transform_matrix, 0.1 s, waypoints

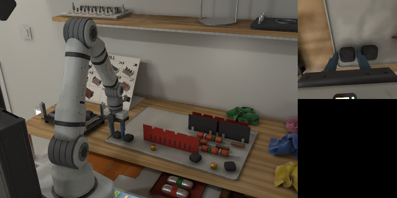R 426 131 891, 0 0 -100, 15 -99 0, 49. Base. Camera -457 -775 1638, 71 57 -42, 61 -79 -3
matrix: 0.989 0.146 0.002 0.426 0.146 -0.989 0.003 0.131 0.003 -0.003 -1.000 0.891; gripper: 0.049
base: 0.000 0.000 0.000

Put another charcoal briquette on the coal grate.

matrix: 0.989 0.145 0.004 0.426 0.145 -0.989 0.000 0.131 0.004 0.001 -1.000 0.888; gripper: 0.059
base: -0.001 0.000 0.000
